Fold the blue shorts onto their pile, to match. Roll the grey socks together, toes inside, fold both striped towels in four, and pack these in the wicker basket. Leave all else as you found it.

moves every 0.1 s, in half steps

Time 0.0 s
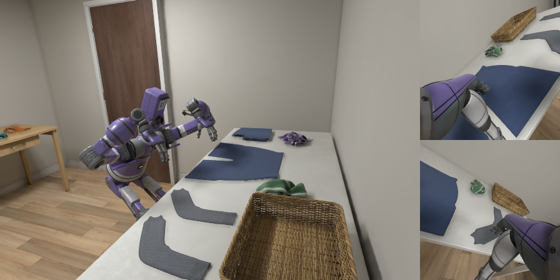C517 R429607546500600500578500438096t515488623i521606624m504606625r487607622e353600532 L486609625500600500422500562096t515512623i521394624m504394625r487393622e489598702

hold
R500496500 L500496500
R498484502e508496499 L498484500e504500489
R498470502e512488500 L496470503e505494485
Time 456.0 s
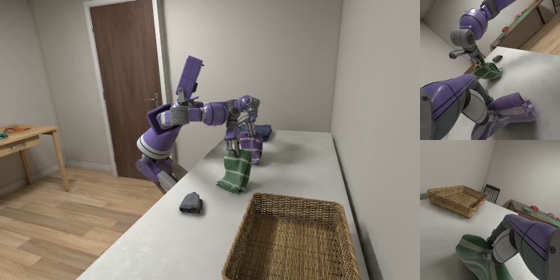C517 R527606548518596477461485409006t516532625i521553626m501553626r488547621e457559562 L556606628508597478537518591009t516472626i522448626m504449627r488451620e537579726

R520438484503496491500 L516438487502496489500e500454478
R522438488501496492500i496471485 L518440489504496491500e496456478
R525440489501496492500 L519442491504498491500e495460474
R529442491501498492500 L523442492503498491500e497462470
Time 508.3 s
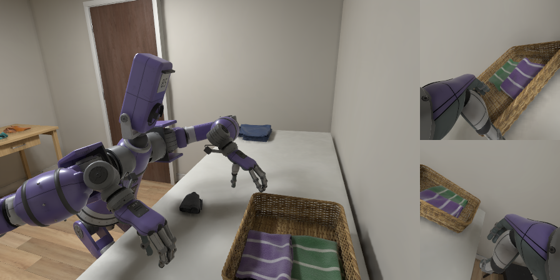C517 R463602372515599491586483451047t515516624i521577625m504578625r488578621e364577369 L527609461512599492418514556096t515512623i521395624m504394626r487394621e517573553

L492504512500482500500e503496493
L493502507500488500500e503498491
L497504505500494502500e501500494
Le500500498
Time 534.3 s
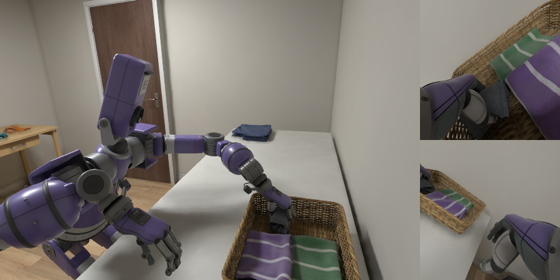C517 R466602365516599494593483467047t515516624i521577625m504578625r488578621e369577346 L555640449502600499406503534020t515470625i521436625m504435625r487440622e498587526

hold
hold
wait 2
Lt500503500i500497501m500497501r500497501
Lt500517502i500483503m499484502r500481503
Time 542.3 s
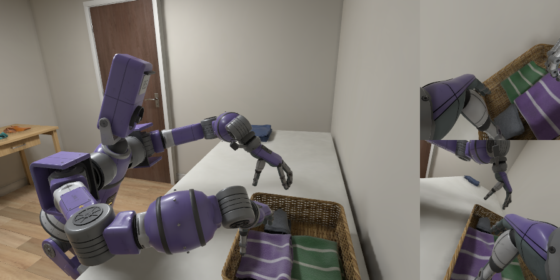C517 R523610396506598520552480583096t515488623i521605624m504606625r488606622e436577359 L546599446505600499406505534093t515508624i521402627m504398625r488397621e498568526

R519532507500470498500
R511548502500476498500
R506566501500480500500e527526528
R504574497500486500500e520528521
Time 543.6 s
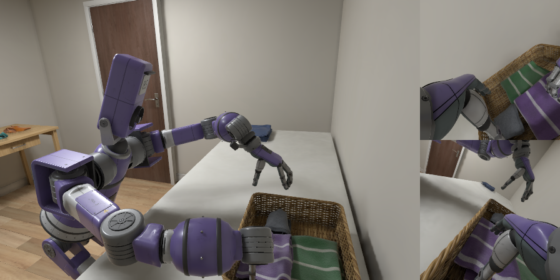C517 R525631396502598522534479592096t515488623i521605624m504606625r488606622e446587369 L546599446505600499406505534093t515508624i521402627m504398625r488397621e498568526

R505528505
R505534505
R500530502
R500522500
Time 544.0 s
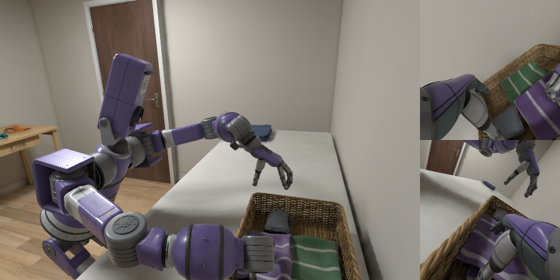C517 R525637397502598522534479592096t515488623i521605624m504606625r488606622e447590371 L546599446505600499406505534093t515508624i521402627m504398625r488397621e498568526

R500516500
R500510500
R500506500
hold
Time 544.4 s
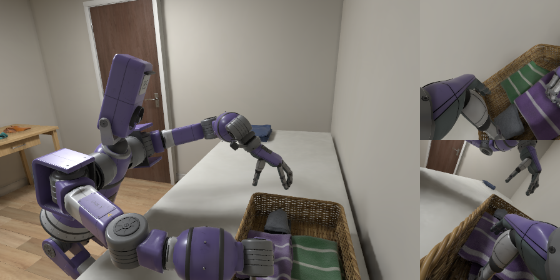C517 R525639396502598522534479592096t515488623i521605624m504606625r488606622e447592371 L546599446505600499406505534093t515508624i521402627m504398625r488397621e498568526

hold
R500500500
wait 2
R500504500
R500506502
hold
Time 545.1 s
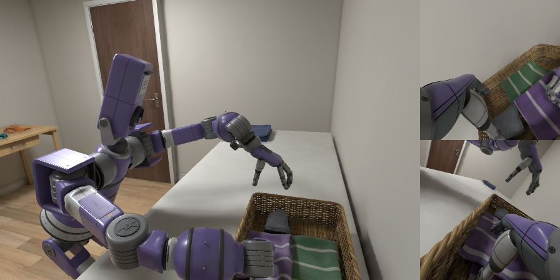C517 R525640397502598522534479592096t515488623i521605624m504606625r488606622e448592371 L546599446505600499406505534093t515508624i521402627m504398625r488397621e498568526

hold
Rt501500500
hold
R500502500500500500500
R498502502
R494502503
R491502506
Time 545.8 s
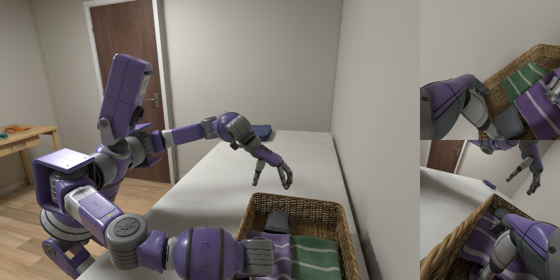C517 R525640397502598521534479592096t515487623i521605624m504606625r488606622e447592371 L546599446505600499406505534093t515508624i521402627m504398625r488397621e498568526

R491502506t501501500
R490502510
R490502510
R489502508
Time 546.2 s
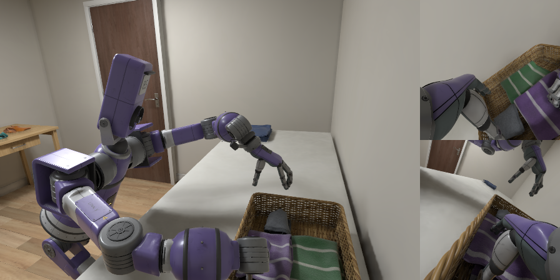C517 R523640399502598521534479592096t515487622i521605624m504606625r488606622e445593368 L546599446505600499406505534093t515508624i521402627m504398625r488397621e498568526

R490502510t501501500e485494486
R488502510e487494486
R489500508t502502500
R489502508t502502501
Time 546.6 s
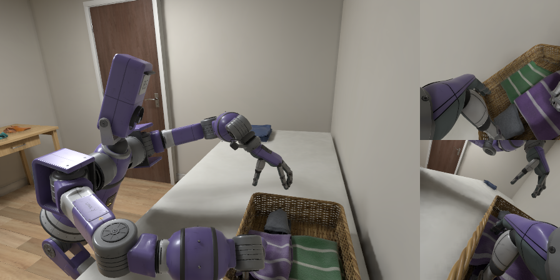C517 R521640401502598521534479592096t515488622i521605624m504606625r488606622e442592366 L546599446505600498406505534093t515508624i521402627m504398625r488397621e498568526

R491502508t502503501
Rt502504501
hold
Rt502502500
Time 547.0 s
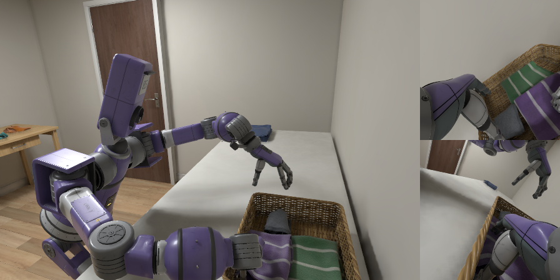C517 R519640401502598521534479592096t516491623i521605624m504606625r488606622e441592365 L546599446505600499406505534093t515508624i521402627m504398625r488397621e498568526

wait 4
Rt501501501
hold
hold
Rt501501500
hold
hold
Rt500501500
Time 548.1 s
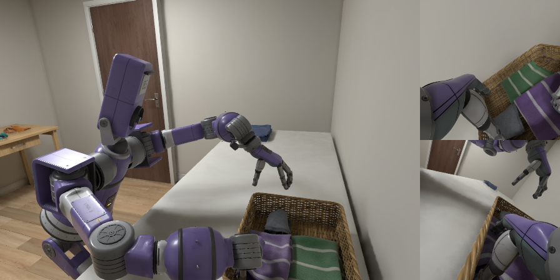C517 R519640402502598521534479592096t516491623i521605624m504606625r488606622e441592365 L546599446505600499406505534093t515508624i521402627m504398625r488397621e498568526

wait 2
R500492498
R499480494
R500466490
R502458487t499497500
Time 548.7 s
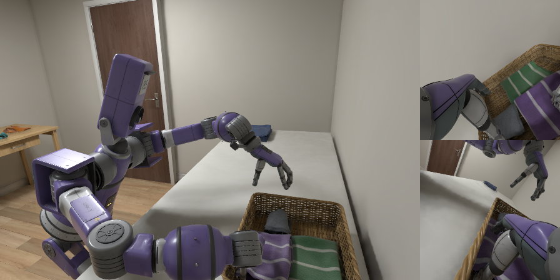C517 R519636401502598521534479592096t516492623i521605624m504606625r488606622e441590364 L546599446505600499406505534093t515508624i521402627m504398625r488397621e498568526

R505452485t499496500
R507452484
R512452486
R512454488
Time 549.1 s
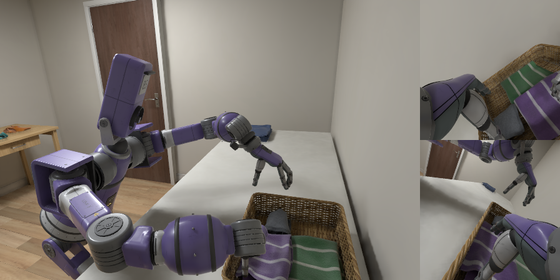C517 R521626397502598522534479592096t515488623i521605624m504606625r488606622e442586365 L546599446505600499406505534093t515508624i521402627m504398625r488397621e498568526

R512454490
R514454489
R515458491
R513464492
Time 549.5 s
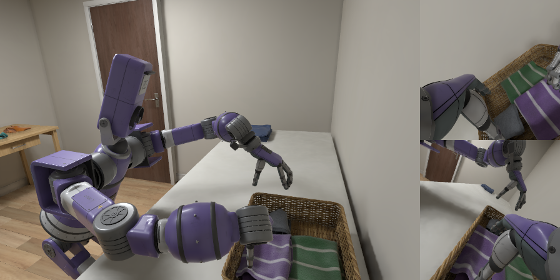C517 R524617395502598522534479592096t515488623i521605624m504606625r488606622e446582368 L546599446505600499406505534093t515508624i521402627m504398625r488397621e498568526

R509474494
R508482497
hold
hold
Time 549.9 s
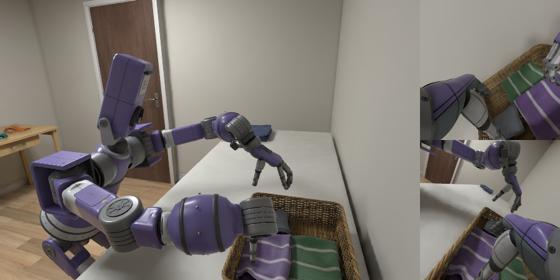C517 R525613394502598522534479592096t515488623i521605624m504606625r488606622e448579370 L546599446505600499406505534093t515508624i521402627m504398625r488397621e498568526

R500500500
hold
R498498500e497490496 L498500500
R496486499500504500500 L491498508
R489470496500508498500 L480496516500500498500
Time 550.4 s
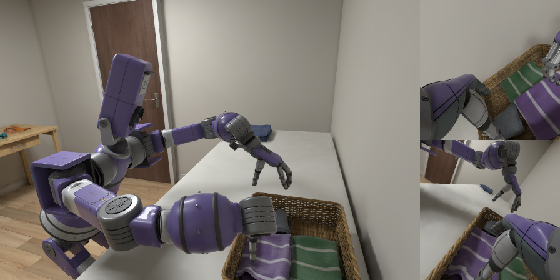C517 R525612394502598522535479591096t515488623i521605624m504606625r488606622e447578369 L545599447505600499406505534093t515508624i521402627m504398625r488397621e497568527

R481452495500514498500 L464492527497500496500
R470442493498518498500 L453490535497500494500
R460446493498524498500 L452492537497500494500
R454460494499528496500 L453494535499500496500
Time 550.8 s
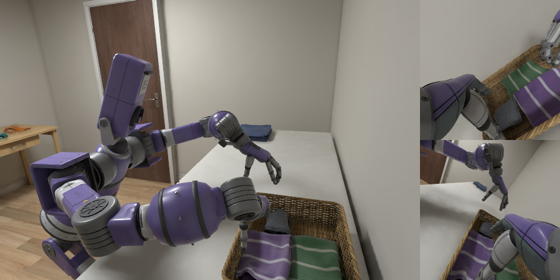C517 R519602393506598519546480587096t515488623i521605624m504606625r488606622e437574360 L537597453509600497406509533093t515508624i521402627m504398625r488397621e495568536

R448474495499530496500 L459496532499500496500e485496539
R447482497500528498500 L465496529499500496500e484494537
R445486500500526498500e424486463 L470498524499500496500
R451492501500522498500 L477500516500500498500
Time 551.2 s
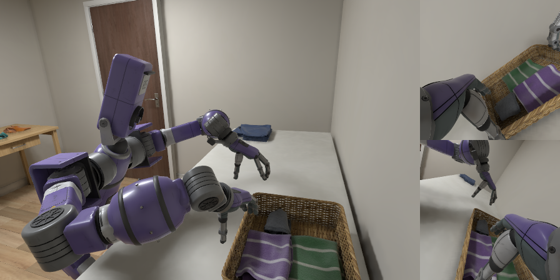C517 R509597392512598517562479576096t515488623i521605624m504606625r488606622e420572350 L529597459512599496407513533093t515508624i521402627m504398625r488397621e492567543

R461494499500518498500 L484498511500500498500
R472502501500510500500 L491502508
R486500501500506500500 L497500505
L500500502500500500500
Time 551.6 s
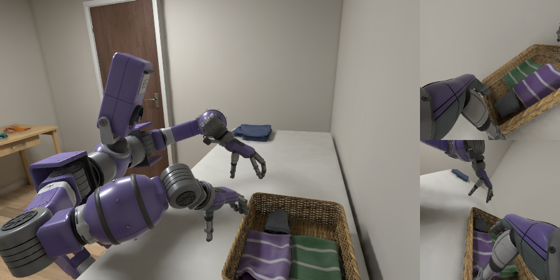C517 R503597392515598515569479569096t515488623i521605624m504606625r488606622e412571347 L527596461513599496407514533093t515508624i521402627m504398625r488397621e491567546

hold
hold
B499500500
B492501500
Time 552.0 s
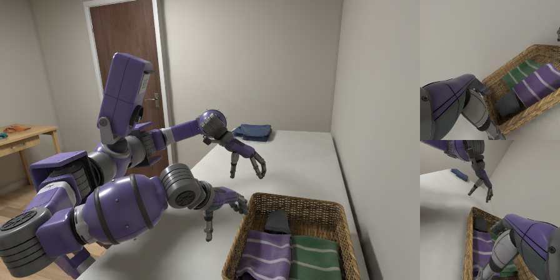C517 R503597392515598515569479569096t515488623i521605624m504606625r488606622e412571347 L527597461513599496407514533093t515508624i521402627m504398625r488397621e491567546

B480502500
B465504500
B452505500
B443506500
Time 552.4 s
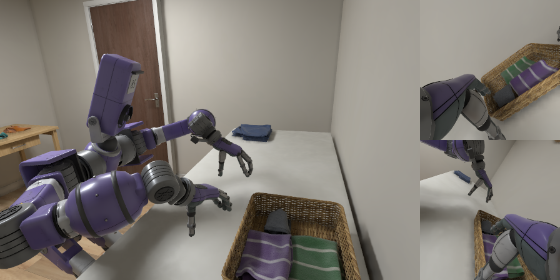C517 R489597399515598515569479569096t515488623i521605624m504606625r488606622e401571353 L513597468513599496407513533093t515508624i521402627m504398625r488397621e480567551

B437506500
B436506500
B441506500
B449506500
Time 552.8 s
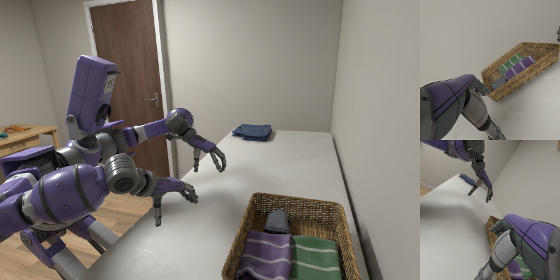C517 R465596410515598515569479569096t515488623i521605624m504606625r488606622e377571364 L490596479513599496407514533093t515508624i521402627m504398625r488397621e457567562

B461504500
B475502500
B489501500
hold
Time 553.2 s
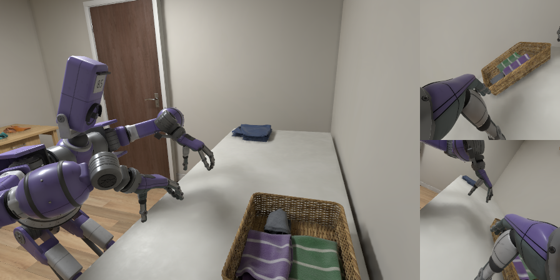C517 R457596414515598515569479569096t515488623i521605624m504606625r488606622e366571369 L481596483513599495407514533093t515508624i521402627m504398625r488397621e446567568

hold
hold
hold
hold
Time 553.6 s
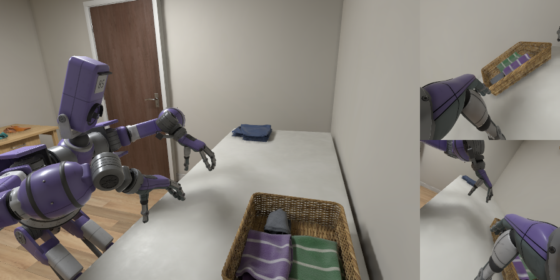C517 R458596414515598515569479569096t515488623i521605624m504606625r488606622e367571369 L482596483513599496407514533093t515508624i521402627m504398625r488397621e446567567

L500500500
hold
hold
hold
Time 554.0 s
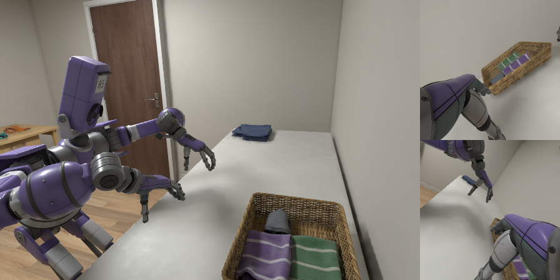C517 R458597414515598515569479569096t515488623i521605624m504606625r488606622e367571369 L482596483513599496407514533093t515508624i521402627m504398625r488397621e446567567

hold
hold
hold
hold
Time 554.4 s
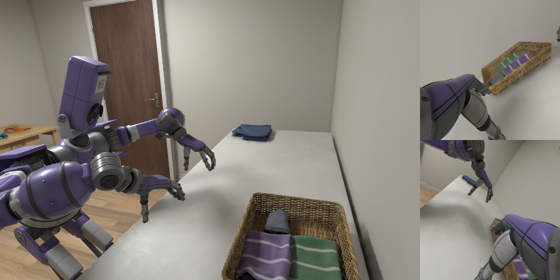C517 R458597414515598515569479569096t515488623i521605624m504606625r488606622e367571369 L482596483513599496407514533093t515508624i521402627m504398625r488397621e446567567

done
